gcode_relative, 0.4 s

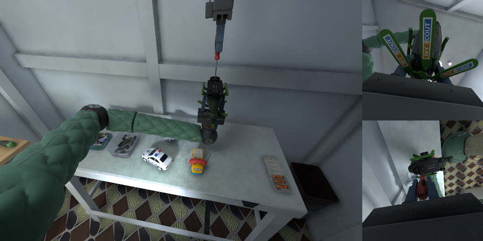R 672 -21 568, -1 -6 -100, -100 0 1, 22. L 651 -29 398, 0 1 100, -1 100 -1, 57. Base. Head 9 39. Camera 149 14 684, 76 13 -64, 16 -99 0

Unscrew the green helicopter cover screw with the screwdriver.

T1 G91 G1 X-2.1 Y0.5 Z0.9 A1.1 B-2.6 C-45.4 S0.4
T2 G91 G1 X-0.2 Y0.3 Z0.2 A0.0 B0.0 C0.0 S47.2
